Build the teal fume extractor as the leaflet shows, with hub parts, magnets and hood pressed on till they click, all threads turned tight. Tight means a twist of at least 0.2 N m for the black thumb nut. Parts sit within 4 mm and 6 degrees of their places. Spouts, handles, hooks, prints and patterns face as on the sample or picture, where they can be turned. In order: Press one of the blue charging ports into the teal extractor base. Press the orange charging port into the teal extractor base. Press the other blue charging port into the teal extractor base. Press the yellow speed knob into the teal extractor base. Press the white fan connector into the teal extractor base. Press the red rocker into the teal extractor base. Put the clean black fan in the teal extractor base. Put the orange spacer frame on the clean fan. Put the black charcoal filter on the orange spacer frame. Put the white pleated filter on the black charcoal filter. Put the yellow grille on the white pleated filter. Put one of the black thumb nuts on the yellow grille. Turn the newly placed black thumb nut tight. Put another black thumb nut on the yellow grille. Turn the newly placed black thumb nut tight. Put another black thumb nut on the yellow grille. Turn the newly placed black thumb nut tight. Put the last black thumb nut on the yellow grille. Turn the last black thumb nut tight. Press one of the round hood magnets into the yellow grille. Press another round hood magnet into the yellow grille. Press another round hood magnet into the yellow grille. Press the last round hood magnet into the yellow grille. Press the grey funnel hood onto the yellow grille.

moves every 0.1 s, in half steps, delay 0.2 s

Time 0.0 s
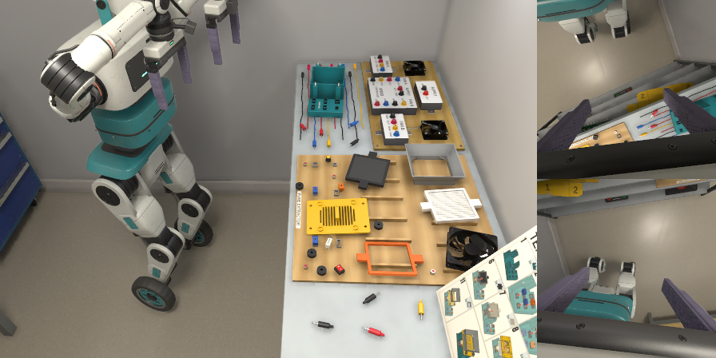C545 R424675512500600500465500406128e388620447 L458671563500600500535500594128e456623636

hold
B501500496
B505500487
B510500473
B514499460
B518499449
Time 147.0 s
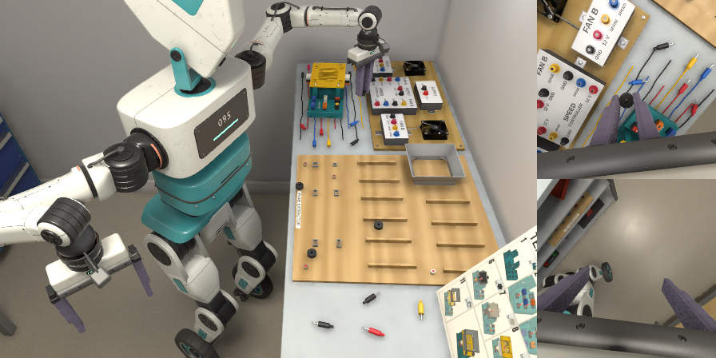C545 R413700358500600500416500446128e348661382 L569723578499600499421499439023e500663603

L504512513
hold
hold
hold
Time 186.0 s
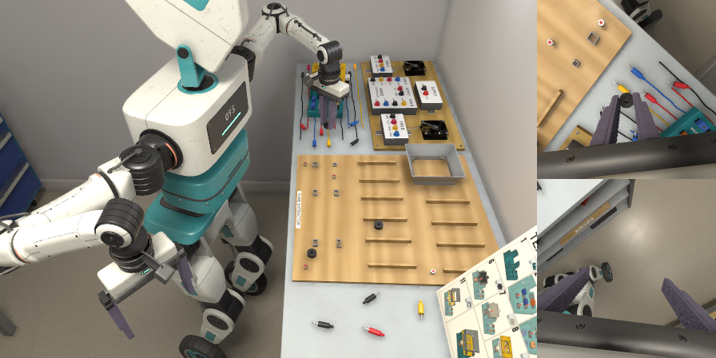C545 R435699356500600500427500432128e367661369 L536733548500600499426501567023e492665610

L495482609502418499500
L491482608500418500500
L491482608502418501500
L489482609502418501500
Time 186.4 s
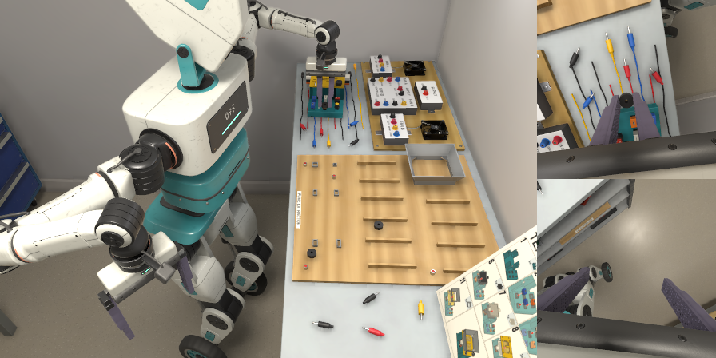C545 R435699356500600500427500432128e367660369 L536729572500600499400500509023e472663613

L486482606502420499500e449496495
L484486600502426499500e457498495
L485490589502436499500e470496496
L490502561502456499500e485498498
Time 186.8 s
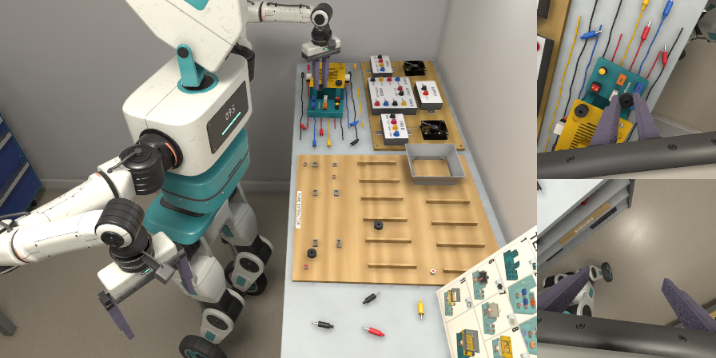C545 R435700356500600500427500432128e367661369 L533725596500600499414500449023e460661613

L494514533502476499500
L497510513
L499504502500498500500
hold
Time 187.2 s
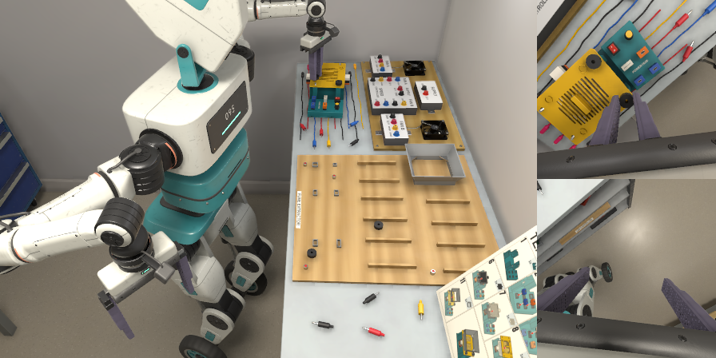C545 R435699356500600500427500432128e367661369 L531726610500600500437500422023e455661612

L500500500
L500500500
L499510498
L499520498
L500520500
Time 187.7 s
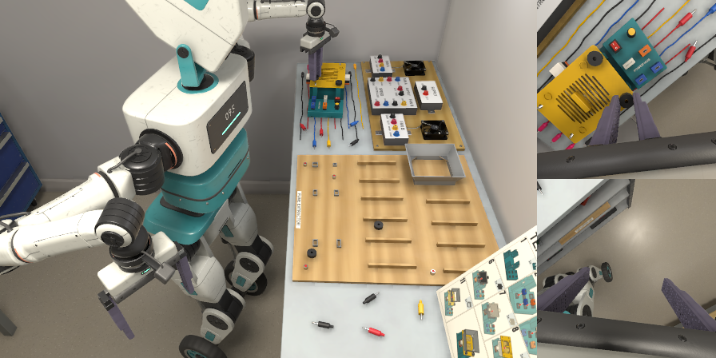C545 R435699356500600500427500432128e367661369 L530726610500600500438500422023e455661612

L500514500
L500508500
hold
hold
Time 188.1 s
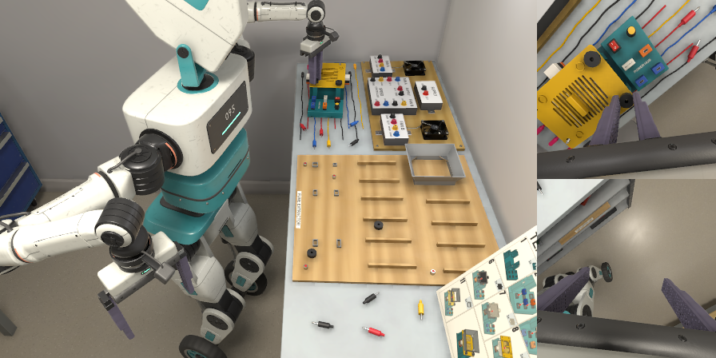C545 R435699356500600500427500432128e367661369 L530730610500600500438500422023e455661612

L500502500500544500500
L500502500500588500500e500504500
L500502500500602500500
L502502499500604500500e504506501
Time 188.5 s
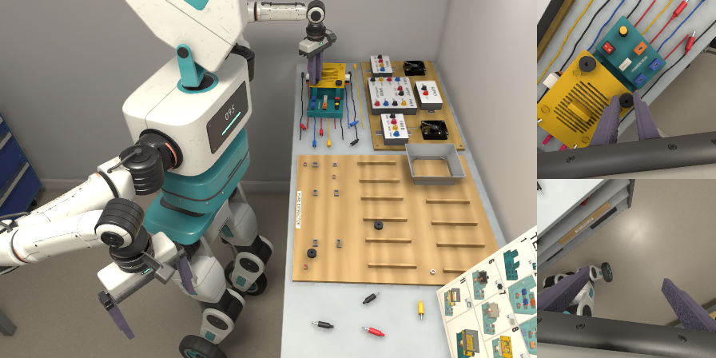C545 R435700356500600500427500432128e367661369 L530730610500600500422500437023e455661612

L502502499500604500500
L502502499500604500500e504506501
L502502499500604500500
L502502499500604500500
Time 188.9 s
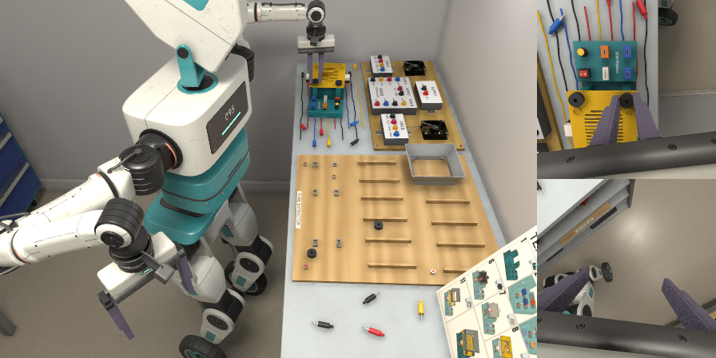C545 R435699356500600500427500432128e367661369 L530730610500600500400500510023e455662612

L502500499500604500500e498506501
L502500499500604500500
L502500499500604500500
L502502499500604500500e498506501
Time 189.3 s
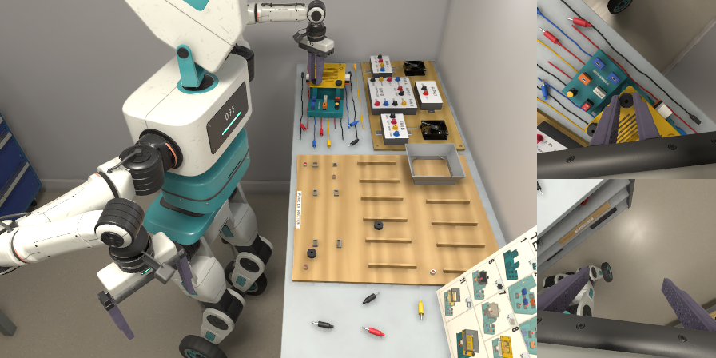C545 R435700356500600500427500432128e367661369 L530730610500600500436500577023e455663612

L502500499500602500500
L502500499500604500500
L502500499500604500500e498506501
L502500499500604500500
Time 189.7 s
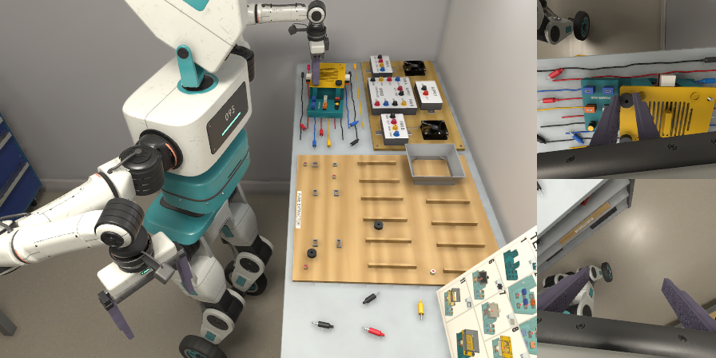C545 R435699356500600500427500432128e367661369 L530730610500600500509500600023e456664612

L502500499500604500500
L501500498499604498500e500504500
L501500498499602498500
L501500498500602500500
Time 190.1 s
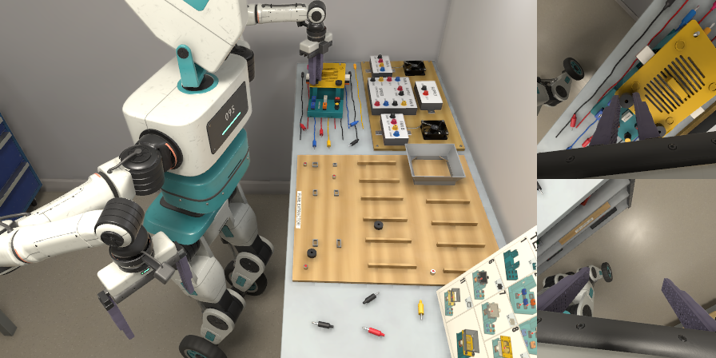C545 R435699356500600500427500432128e367661369 L530730610500600500576500564023e456664613

L501500498500604500500e500504500
L499500498500604500500
L500500500498604501500
L499500498498604501500e498506501
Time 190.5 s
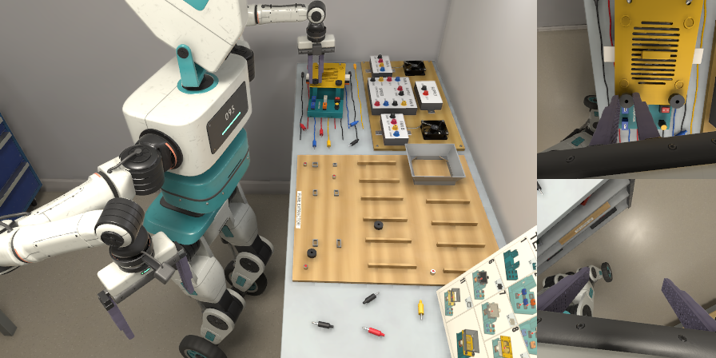C545 R435700356500600500427500432128e367661369 L530730610500600501600500492023e456665613

L500500500500604500500
L500500500500604500510
L500500500500604500500e500504500
L500500500500596500500
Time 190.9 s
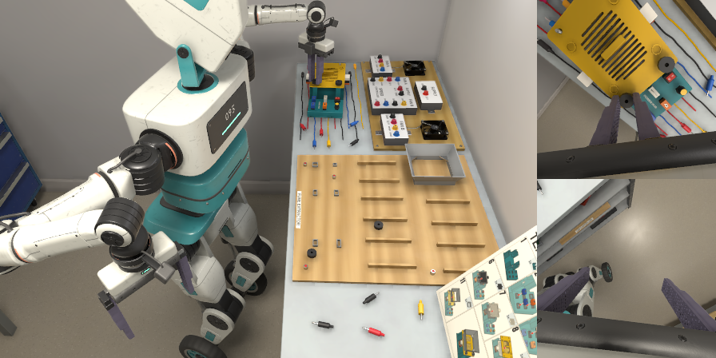C545 R435699356500600500427500432128e367661369 L530730610500600500565500424023e455665613

L500500500500560500500
hold
L500500500
hold
